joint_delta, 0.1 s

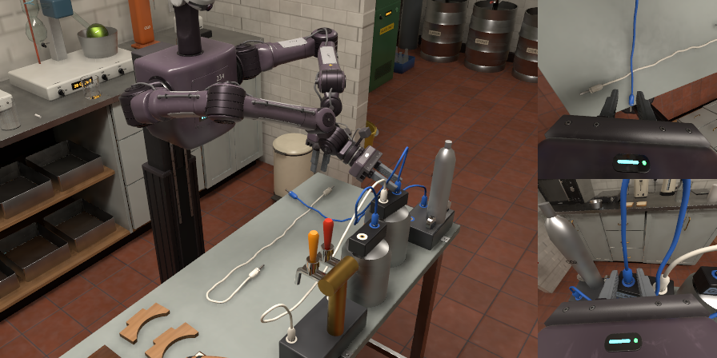R joints 105 -5 -120 71 -39 -36 -25, 707 117 233, 89 15 -43, 17 -99 0, 32. L joints 100 66 -104 122 -70 10 -54, 400 201 135, 0 -28 -96, -34 -90 26, 32. Torso joints 761. Base. Camera 1248 -1088 1041, -54 66 -52, 78 63 -2

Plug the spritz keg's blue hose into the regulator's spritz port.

R528526512576463493532500 L468446473501483502550500
